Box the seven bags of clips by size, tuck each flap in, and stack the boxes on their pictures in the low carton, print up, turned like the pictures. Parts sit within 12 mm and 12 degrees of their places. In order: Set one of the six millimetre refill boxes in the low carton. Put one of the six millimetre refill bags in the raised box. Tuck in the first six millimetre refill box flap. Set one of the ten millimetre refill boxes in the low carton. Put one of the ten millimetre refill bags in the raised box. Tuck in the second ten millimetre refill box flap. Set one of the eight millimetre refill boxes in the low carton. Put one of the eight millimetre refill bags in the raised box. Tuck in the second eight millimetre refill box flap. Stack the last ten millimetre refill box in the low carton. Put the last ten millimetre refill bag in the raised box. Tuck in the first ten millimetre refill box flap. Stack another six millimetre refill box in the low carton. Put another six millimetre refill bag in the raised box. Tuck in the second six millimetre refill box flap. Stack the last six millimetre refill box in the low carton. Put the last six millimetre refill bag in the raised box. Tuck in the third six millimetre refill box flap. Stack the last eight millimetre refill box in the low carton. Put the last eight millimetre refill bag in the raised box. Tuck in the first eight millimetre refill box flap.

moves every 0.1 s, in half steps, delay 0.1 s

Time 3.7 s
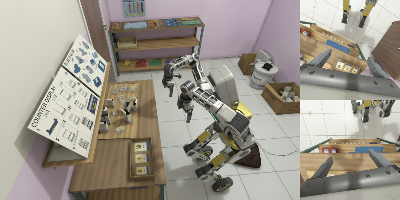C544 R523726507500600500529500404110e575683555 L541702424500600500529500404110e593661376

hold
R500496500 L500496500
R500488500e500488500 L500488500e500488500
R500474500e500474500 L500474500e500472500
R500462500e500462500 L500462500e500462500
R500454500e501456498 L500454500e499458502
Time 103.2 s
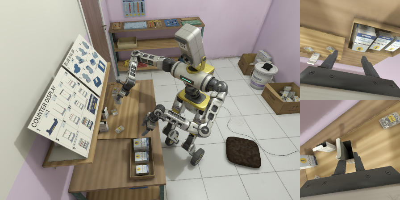C544 R423744509452588504536516592024e459684577 L477737431443582498499497400072e572720406

R551470455472556446500e487482474 L523474624474552555500
R551470455478558445500 L510478627467552560500
R550468454483560444500 L498478628465548563500
R551468453489560443500 L472480622461542566500
R551468455496558443500 L446484611458534566500
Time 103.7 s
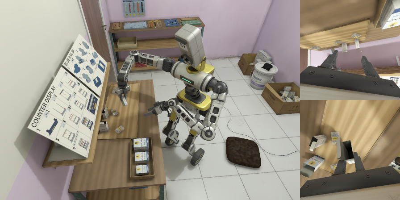C544 R435736498496600497580505559024e456681570 L481731461413549512468464412072e579730409

R550466457502552445500 L416488590459526564500
R546466459506546450500 L398492568465518556500
R536472467504530466500 L400500544479510534500
R526480477502514484500 L410504527491502513500
R515488489502506494500 L432504513
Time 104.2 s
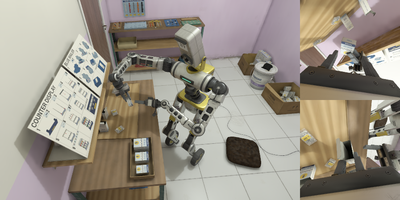C544 R448727487538592490591464518024e453679559 L457728484403506524480424438072e565739429

L452502505
L472502498
L490500497501500498500
hold
hold
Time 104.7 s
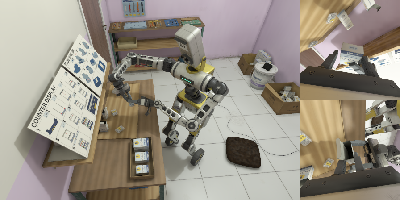C544 R449726486540591490591462517024e453679558 L449729486403506524481424438072e560737432

L501502498500500500477
hold
hold
R500502500 L498498499
hold
hold
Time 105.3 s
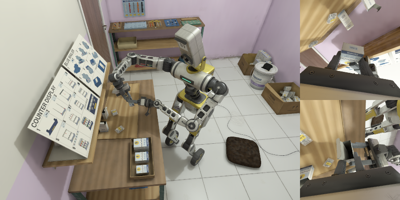C544 R449726485540591490591462517024e453679558 L449729486403506524480424438052e561737432

hold
hold
R500502500500500500516
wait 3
R496490502
R490474503
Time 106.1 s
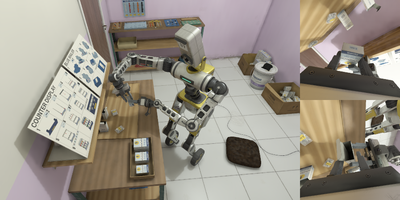C544 R449726486540591490591462517040e453679558 L449729486403506524480424438051e560737432

R480454503
R471434506
R467438506502498501500e500472483 L503500492
R467464501504496505500 L508500481
R466504493512492514523 L517500458
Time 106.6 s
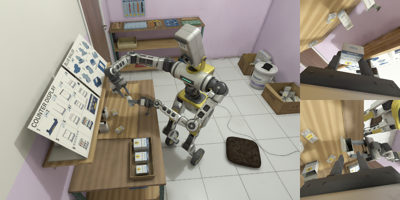C544 R443713487539591490591463517040e453675556 L449729485403506524480424438051e561737432

R459542488528484527500 L527500434e534488441
R456566486539476538500 L536498415510498497500e549486434
R456578486546470545500 L540498406527496492500e559492441
R455582488550468547500 L539498407551492487500
R455582488553470547500 L534500414573488483500
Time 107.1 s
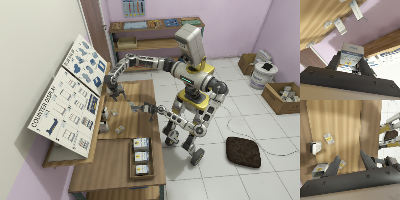C544 R432724484513597521595482526063e452673540 L457728467403506523479431431051e572735418

R455586488550472543500 L531500422583486480500
R455592488545476537500 L530500430579488482500
R459596493532482525500 L523500443562490488500
R463596503514490512500 L516500460537494492500
R471580516 L509500477517496497500
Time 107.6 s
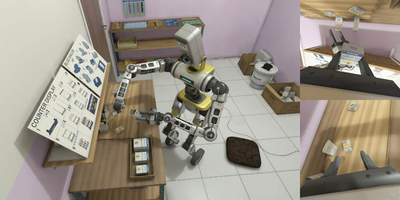C544 R419750481472577558590499545063e456685514 L466728446402508516483496401051e587738414

R479554522 L503500490
R488530516 L501500498
R496512509500500500500
L500500500
hold
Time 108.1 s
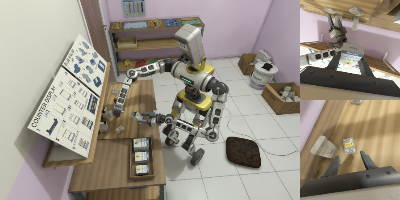C544 R415761485471577557589500545063e455689515 L466728443402508516484500401051e588739414

hold
hold
R495516507
R491532516500502500500
R487542525
R486538527
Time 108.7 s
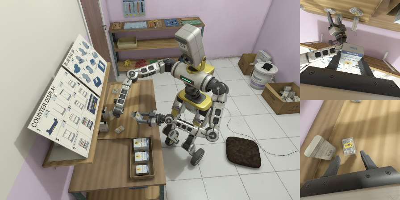C544 R414766488471576558590500544063e455692516 L466728443402508516484500401051e588739414

R491528520
R495516511
hold
R499502502
R500500500500500500474
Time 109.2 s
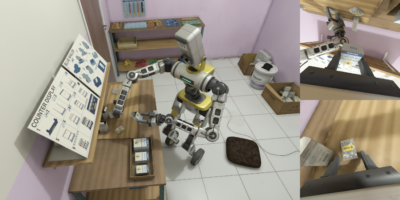C544 R412770491471576558590500544063e455695517 L466728444402508516484500401051e588739414

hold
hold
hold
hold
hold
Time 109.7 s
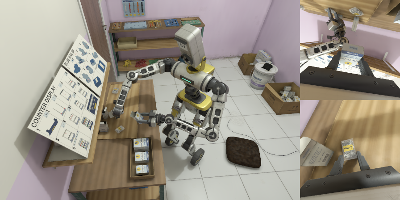C544 R412770491471576558590500544040e455695517 L466728444402508516484500401051e588739414

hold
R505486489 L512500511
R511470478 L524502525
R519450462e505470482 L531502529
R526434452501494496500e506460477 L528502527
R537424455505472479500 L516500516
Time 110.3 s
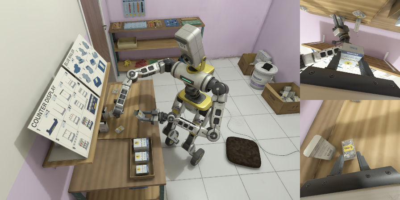C544 R416760484471577557589499546042e456689514 L472729449402508516484500401051e592743417

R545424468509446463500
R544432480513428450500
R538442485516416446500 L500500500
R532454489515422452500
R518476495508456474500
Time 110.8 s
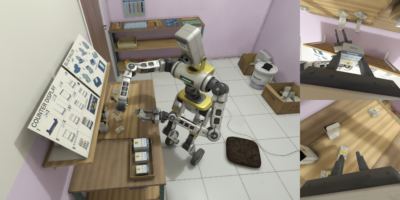C544 R427743478471583548536463586037e454677520 L473729450402508516484500401051e592743417

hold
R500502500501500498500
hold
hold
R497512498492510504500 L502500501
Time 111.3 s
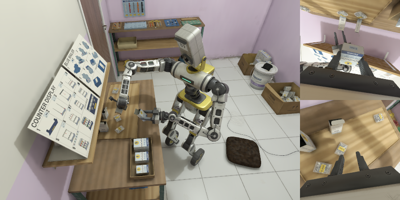C544 R428742478471583547530461587037e454676520 L473729450402508516484500401051e592743417

R495526494484524508500 L503500502
R492540487472548515500 L504500505
R492550484459568520500 L504500505
R490554483456576520500
R490554483462570515526
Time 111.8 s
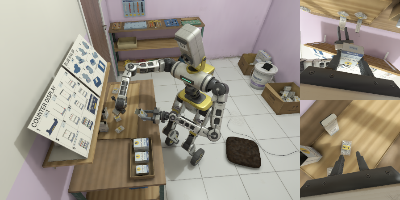C544 R426752475477590536566487574037e453681522 L473729450402508516484500401051e593744418

R490550483477544508500
R491540489
R495522494
hold
R500502500
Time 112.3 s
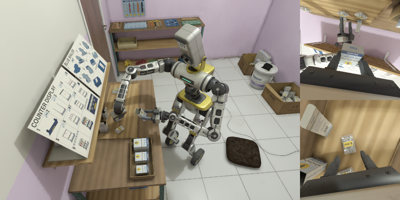C544 R424762472481594529584500555063e453687522 L473729451402508516484500401051e593744418

hold
hold
hold
R497512505
R496526509
R494538513
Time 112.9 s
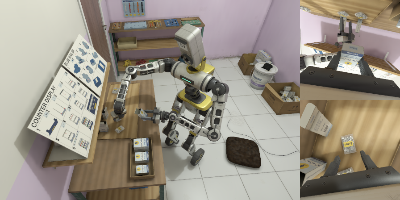C544 R424763472481594529584500555063e453688522 L473729451402508516484500401051e593744418

R492538511
R494528508
R497514505
R499506502
hold
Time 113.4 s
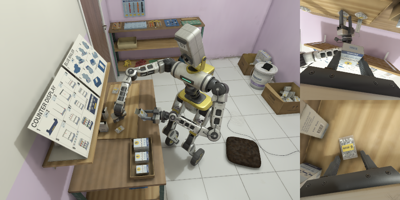C544 R422771475481594529584500555063e453692522 L473729451402508516484500401051e593744418

hold
R500500500498500499474
hold
hold
hold
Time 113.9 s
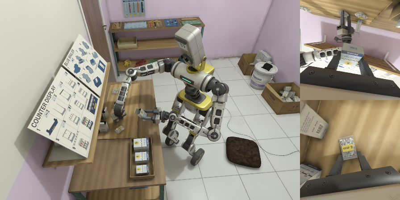C544 R422771475482594528584500555042e453692522 L473729451402508516484500401051e593744418

hold
hold
R502484501
R502464501500496500500
R509434501504478498500
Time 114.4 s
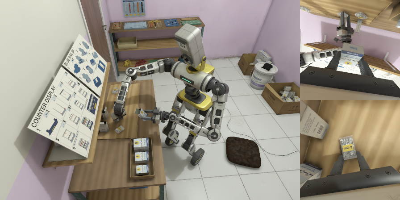C544 R422767475481594528583500556040e453690524 L473729451402508516484500401051e593744418

R517412504509456491500
R520412507514430488500e496444534
R519424508519410484500e498450530
R520434507522402483500e500456527
R521436508524400483500e500466527
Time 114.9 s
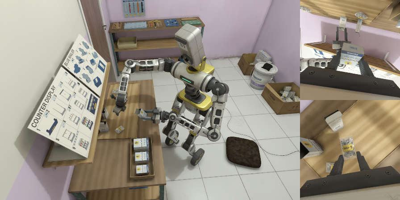C544 R427748476475593526538485591040e452679530 L473729451402508516484500401051e593744418

R521436508528400485500e503464524
R521436508529400486500 L499500502
R523436506530400485500 L485500504
R523436506532402486500 L465500507
R524438505535402488500 L441500510
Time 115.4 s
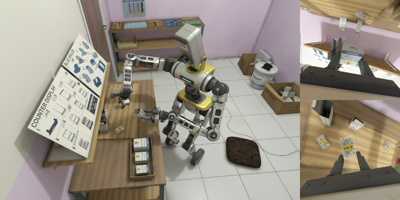C544 R433730478465591521448462577040e452670537 L471728451402508516484500401051e591744418

R525438503537402489500 L426500514
R523436502539402491500 L435500513
R523436502540404492500e512464511 L454500509
R525436496542404493500e513462502 L478500504
R524438490545406492500e512466496
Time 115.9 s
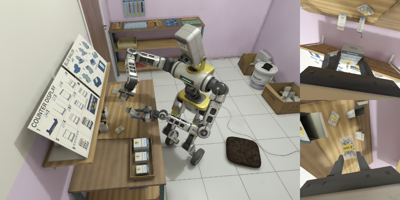C544 R440711478454587516412457481040e455659541 L456728454402508516484500401051e576742423

R523440482546406494500e514468488
R522446472548406495500
R515464454548408497500
R504484439548414497500
R492510431540430499500
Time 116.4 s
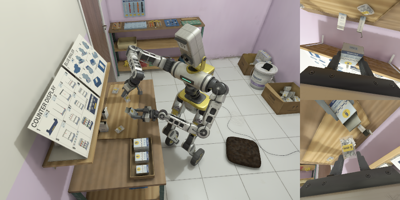C544 R444700470447584511454482413040e458653536 L456728454402508516484500401051e576742423

R487528432529450501500
R488530448514474500500
R491522464504490501500
R494512484
hold
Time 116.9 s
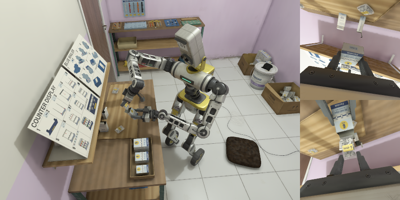C544 R442706456443582509484500401040e460655522 L456729454402508516484500401051e576742423

R500500500
R500500500
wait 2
R503512500
R508524499
R517532497502500501500
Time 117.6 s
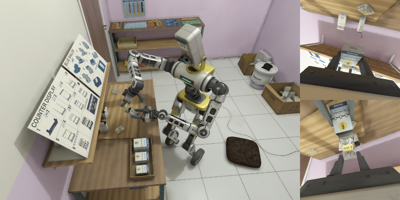C544 R442707456443582509484500401040e460656522 L456729454402508516484500401051e576742423

R522536496
R528540495
R528538495e503504485
R520528497e503502490
R510516500500500500510
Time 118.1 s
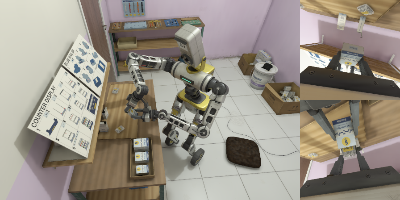C544 R448717455443581510484500401040e460658518 L456729454402508516484500401051e576742423

hold
hold
hold
hold
hold
R498496499499500492500
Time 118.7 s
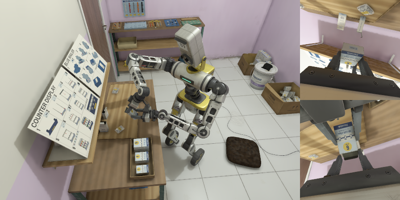C544 R449718455443581510484500401050e460659517 L456729454402508516484500401051e576742423

R496492499497500480470
R489488502494500464500
R485484504490500449500
R480484503488500440500
R476488503489500439500
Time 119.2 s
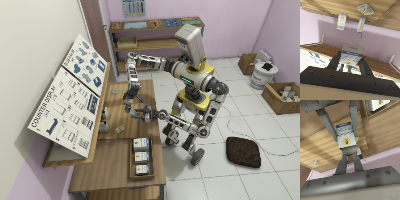C544 R446715456476597504484500401020e456662526 L456729454402508516484500401051e576742423

R473504503491500447500
R472520505492500455500
R475532504495500469500
R480538503497500483500
R500528500
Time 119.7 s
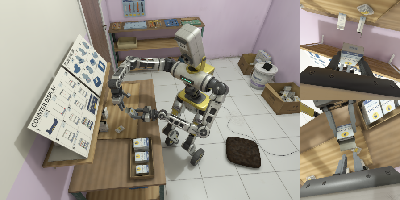C544 R440719457511599498483500401020e454670527 L456729454402508516484500401051e576742423

R517514497
R525492496500500500500
R528478495
R533476494
R536488494
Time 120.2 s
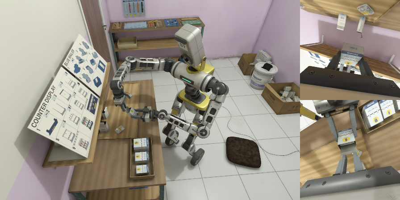C544 R445719456513599497484499401020e453671527 L456729454402508516484500401051e576742423

R531502495
R522512496
R511512498
hold
hold
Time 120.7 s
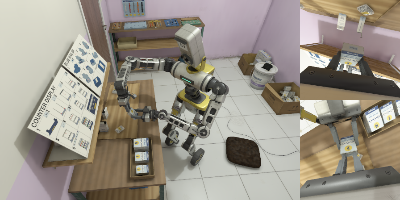C544 R451720455513599497483500401020e453670527 L456729454402508516484500401051e576742423

R492488501
R479476505500500500540 L500496497
R464472513501500506540 L503496485500500497500
R450482529502500514539 L506494467500498490500
R434512551505500535500e496486544 L511490436501496471500
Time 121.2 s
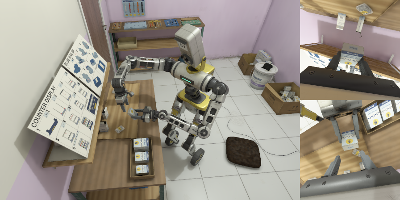C544 R444715458508600498484500401070e454668529 L456728450402511515485500401051e577739419

R422544572510500556500 L516490411497492452500
R417564579511500567500 L523494391498488437500
R414572576514500571500 L527502382498486430500
R409576566512502572500 L529508379498484427500
R407576555512500570500 L531514380496484429500
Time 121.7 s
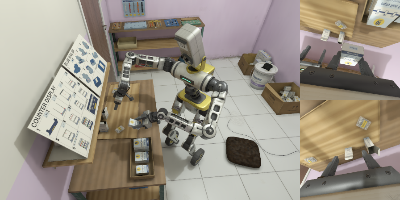C544 R421732477451587508483500401072e452671543 L463727421422562504498503400051e573710400

R416570539509500553500 L533518381496486441500
R428560525506500536500 L531522380496488453500
R446544514 L527532379498492474500
R464530506501500506500 L523540381499498492500
R483514503 L522550386
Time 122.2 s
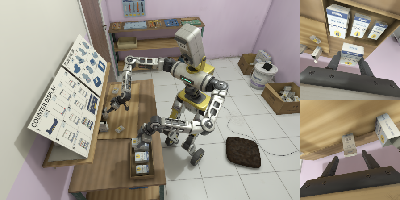C544 R404746484428568512483500401072e451679542 L470734389448585497507501400051e569700399

L518558395
L513564419
L509564445
L504554473
L500540493
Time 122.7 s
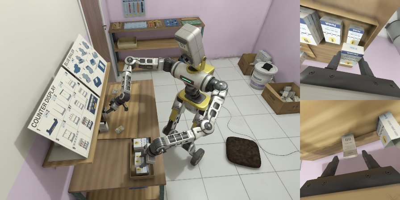C544 R404747484428568512483500401072e451679542 L474750370448585497507500400051e568705401

L498520499
hold
hold
hold
hold
R483516503500498500500 L501518498500500497500
